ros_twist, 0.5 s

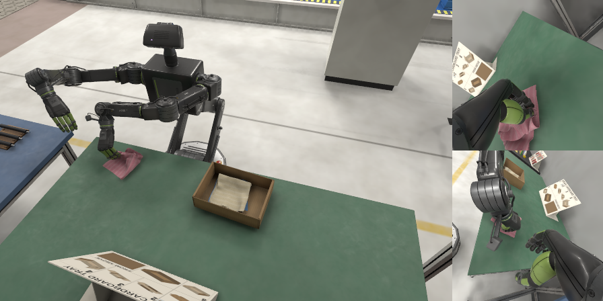R 490 -296 180, 0 0 -100, 49 87 0, 59, tips 15 10 125, 21 84 125, 4 84 126, -12 85 121, -27 87 109. L 495 -129 21, -2 24 -97, -100 -8 0, 0, tips 13 -40 125, 21 -52 126, 3 -51 125, -12 -47 122, -28 -49 109. Base. Camera 1189 666 1014, -65 -22 -73, -30 95 -2

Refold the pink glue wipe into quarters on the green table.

right_twist: {linear: {x: 0.000, y: 0.000, z: 0.000}, angular: {x: 0.00, y: 0.00, z: 0.00}}
right_gripper: {position: 0.060}
right_thumb: {thumb_x: 0.000, thumb_y: 0.000, thumb_z: 0.000}
right_index: {index_x: 0.000, index_y: 0.000, index_z: 0.000}
right_middle: {middle_x: 0.000, middle_y: 0.000, middle_z: 0.000}
right_ring: {ring_x: 0.000, ring_y: 0.000, ring_z: 0.000}
right_little: {little_x: 0.000, little_y: 0.000, little_z: 0.000}
left_twist: {linear: {x: 0.001, y: 0.006, z: 0.024}, angular: {x: -0.04, y: 0.00, z: 0.00}}
left_gripper: {position: 0.000}
left_thumb: {thumb_x: 0.000, thumb_y: 0.000, thumb_z: 0.000}
left_index: {index_x: 0.000, index_y: 0.000, index_z: 0.000}
left_middle: {middle_x: 0.000, middle_y: 0.000, middle_z: 0.000}
left_ring: {ring_x: 0.000, ring_y: 0.000, ring_z: 0.000}
left_little: {little_x: 0.000, little_y: 0.000, little_z: 0.000}
cmd_vel: {linear: {x: 0.000, y: 0.000}, angular: {z: 0.000}}
